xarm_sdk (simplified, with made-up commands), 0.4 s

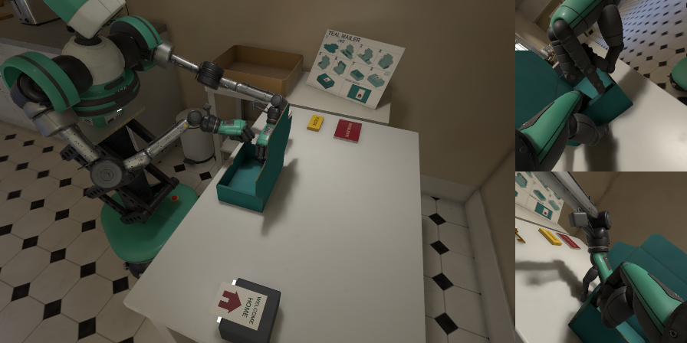R 576 116 836, 47 20 -86, 79 33 51, 0, tips 21 44 80, 17 46 124, 6 43 74, -10 40 66, -22 39 60. L 626 128 766, 0 -10 -100, 3 99 -10, 7, tips 16 -40 123, 20 -63 125, 4 -62 125, -13 -61 120, -27 -61 109. Base. Camera 924 -642 1476, -28 67 -69, 92 39 1
right.set_servo_cartesian([575.5, 116.1, 836.3, 149.5, -0.1, 112.7])
right.set_gripper_position(0)
right.move_thumb(21.2, 44.1, 80.2)
right.move_index(17.5, 46.0, 123.9)
right.move_middle(6.2, 43.4, 74.4)
right.move_ring(-10.0, 40.1, 66.3)
right.move_little(-22.1, 38.8, 59.8)
left.set_servo_cartesian([625.6, 127.6, 766.0, -174.5, 0.2, 178.4])
left.set_gripper_position(66)
left.move_thumb(16.0, -40.0, 122.7)
left.move_index(19.7, -62.8, 125.1)
left.move_middle(3.7, -62.1, 124.8)
left.move_ring(-13.0, -61.3, 120.3)
left.move_little(-27.3, -61.2, 109.3)
base.move(0.0, 0.0, 0.0)

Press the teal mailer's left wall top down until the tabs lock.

right.set_servo_cartesian([577.8, 97.3, 866.5, 150.0, 0.0, 112.6])
right.move_thumb(21.7, 44.7, 80.9)
right.move_index(16.5, 47.9, 124.9)
right.move_middle(6.2, 43.4, 74.3)
right.move_ring(-10.1, 40.0, 66.6)
right.move_little(-21.8, 38.6, 59.9)
left.set_servo_cartesian([626.3, 125.8, 765.1, -174.5, 0.0, 178.4])
left.set_gripper_position(374)
left.move_thumb(14.9, -19.4, 123.9)
left.move_index(20.3, -81.7, 124.8)
left.move_middle(3.7, -76.1, 124.7)
left.move_ring(-13.0, -75.0, 121.3)
left.move_little(-26.8, -75.8, 109.3)
